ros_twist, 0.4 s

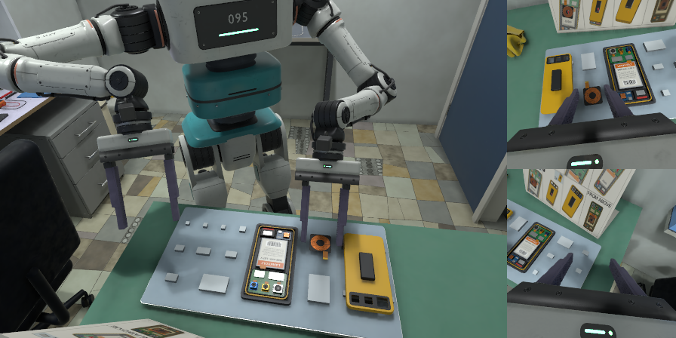R 454 -302 135, 56 -11 -82, -18 -98 0, 90. L 557 23 40, 53 -32 -79, -51 -86 0, 62. Base. Camera 931 -235 585, -74 24 -62, 34 94 -6

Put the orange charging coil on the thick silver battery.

right_twist: {linear: {x: 0.000, y: 0.000, z: 0.000}, angular: {x: 0.00, y: 0.00, z: 0.00}}
right_gripper: {position: 0.090}
left_twist: {linear: {x: 0.000, y: 0.000, z: -0.013}, angular: {x: 0.00, y: 0.00, z: 0.00}}
left_gripper: {position: 0.056}
cmd_vel: {linear: {x: 0.000, y: 0.000}, angular: {z: 0.000}}
